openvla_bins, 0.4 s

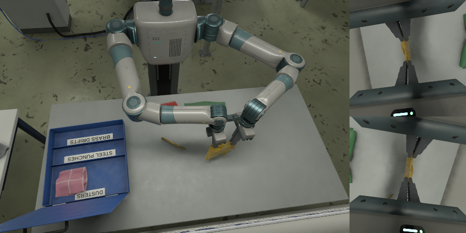R 202 141 1070, 11 57 82, 19 79 -58, 3. L 293 127 1080, -13 61 78, -19 -79 58, 4. Base. Camera 2045, 4 -45 -89

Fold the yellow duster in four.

80 137 112 124 129 127 0 80 137 112 123 130 127 0 128 128 128
